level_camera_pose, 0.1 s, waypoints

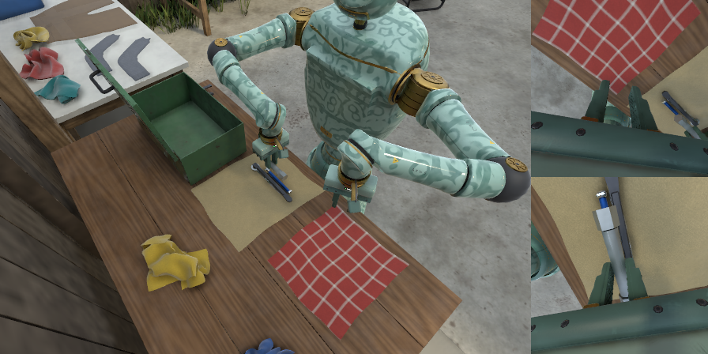R 3 773 625, 1 100 1, -79 1 -62, 18. L 187 665 396, 2 100 0, -93 2 37, 28. Base. Camera 863, -2 81 59, 100 2 0
R501693406501600501421501438018 L547666349502600500407502537028 B500500500

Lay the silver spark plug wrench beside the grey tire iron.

R498697399499600499419499441000 L547666349502600500407501536028 B500501500
